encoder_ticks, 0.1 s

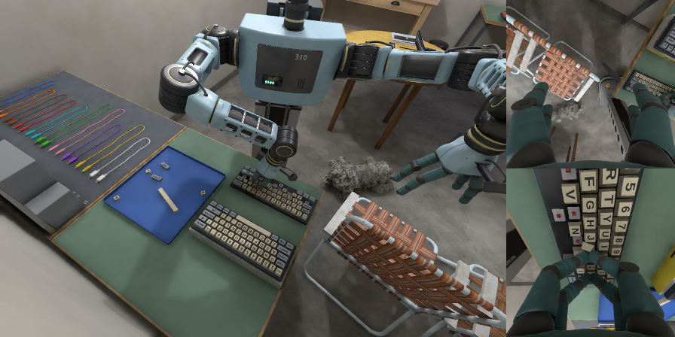R joints 92 12 -110 102 -86 84 -68, 348 -32 50, -10 -23 -97, 92 -39 0, 0, tips 17 -8 131, 19 4 131, -19 6 131, -19 -6 131. L joints 120 58 -103 86 -75 103 -62, 496 340 299, 0 0 -100, 0 -100 0, 112, tips 19 66 131, 19 -66 131, -19 -66 131, -19 66 131. Torso joints 699. Base. Camera 834 -35 688, -64 -4 -77, -13 99 6
3097,2185,793,3214,1067,3000,1276,0,17,-8,131,19,4,131,-19,6,131,-19,-6,131,3408,2704,872,3023,1191,3219,1340,112,19,66,131,19,-66,131,-19,-66,131,-19,66,131,699,0,0,2048

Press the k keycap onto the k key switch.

3098,2186,793,3217,1066,2999,1281,0,19,-1,128,19,-3,127,-19,-2,127,-19,3,127,3408,2704,872,3021,1191,3219,1340,112,19,66,131,19,-66,131,-19,-66,131,-19,66,131,698,0,0,2048
